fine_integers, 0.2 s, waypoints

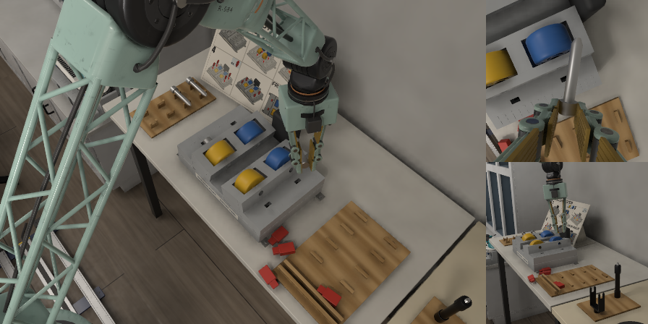R 776 -4 202, 1 -15 -99, 85 -52 9, 24. Camera 230 -343 1092, 39 41 -82, 75 -66 2
77619,-383,20172,26170,14639,-987,2394

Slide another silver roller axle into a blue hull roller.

78553,-4986,17953,23793,17908,-1570,1419
